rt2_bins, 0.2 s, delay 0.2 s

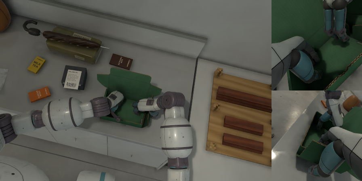R 507 -366 59, -1 -6 -100, 24 97 -6, 61, tips 22 16 153, 30 97 154, 6 98 154. L 547 -204 23, -1 -1 -100, -92 40 0, 29, tips 21 -34 153, 30 -84 154, 5 -84 154. Base. Camera 31 -229 1342, 43 -5 -90, 7 -99 9

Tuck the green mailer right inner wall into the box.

0 128 128 130 136 125 131 121 128 128 128 128 128 128 128 128 128 128 128 128 128 128 128 205 128 123 127 128 131 127 129 129 127 128 128 128
